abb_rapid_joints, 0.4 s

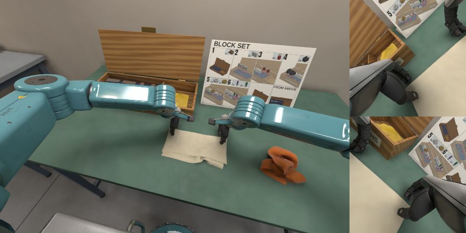R joints 82 32 -91 105 -129 78 -103, 496 -105 19, -21 0 -98, 98 -1 -21, 35, tips 15 21 124, 21 71 125, 4 71 125. L joints 86 30 -95 104 53 -76 79, 497 95 19, -21 0 -98, -98 0 21, 35, tips 15 -21 124, 21 -71 125, 4 -72 126. Torso joints 298. Base. Head 12 48. Camera 148 17 492, 66 14 -74, 21 -98 0
T_ROB_R: MoveAbsJ [82.4,32.2,-90.9,104.6,-129.1,78.1,-102.7], vmax, fine, tool0;
T_ROB_R: g_MoveTo 34.7;
T_ROB_R: Set_thumb [15.2,21.4,124.3];
T_ROB_R: Set_index [20.9,71.2,125.2];
T_ROB_R: Set_middle [4.2,71.0,125.1];
T_ROB_L: MoveAbsJ [85.7,30.1,-95.0,103.6,52.5,-76.3,79.3], vmax, fine, tool0;
T_ROB_L: g_MoveTo 35.1;
T_ROB_L: Set_thumb [15.5,-21.4,124.4];
T_ROB_L: Set_index [20.8,-71.1,125.1];
T_ROB_L: Set_middle [4.2,-71.8,125.6];
Set_torso [298.1];
Set_base [0.0,0.0,0.0];
Set_head [12.1,47.9];

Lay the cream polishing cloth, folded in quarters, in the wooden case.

T_ROB_R: MoveAbsJ [82.7,32.4,-90.8,104.6,-128.7,78.2,-103.0], vmax, fine, tool0;
T_ROB_R: g_MoveTo 34.9;
T_ROB_R: Set_thumb [15.3,22.4,124.1];
T_ROB_R: Set_index [20.8,72.7,125.6];
T_ROB_R: Set_middle [4.0,71.9,125.1];
T_ROB_L: MoveAbsJ [85.9,30.2,-94.9,103.5,52.8,-76.3,79.1], vmax, fine, tool0;
T_ROB_L: g_MoveTo 35.4;
T_ROB_L: Set_thumb [15.5,-21.4,124.8];
T_ROB_L: Set_index [21.7,-73.0,125.2];
T_ROB_L: Set_middle [4.3,-71.6,124.7];
